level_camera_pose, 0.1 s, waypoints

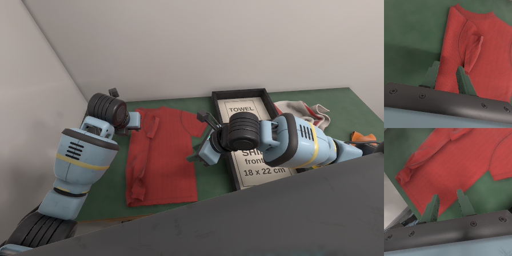R 5 496 284, -55 81 19, 44 8 89, 37. L -227 516 400, -6 91 41, 100 4 6, 37. Base. Head -15 52. Camera 1399, 0 79 61, 100 0 0
R501624321445581519544508589037 L443629350494591541600504506037 B500500500 E500500

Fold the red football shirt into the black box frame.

R509621326454586523557508582037 L438629345498593535600504496037
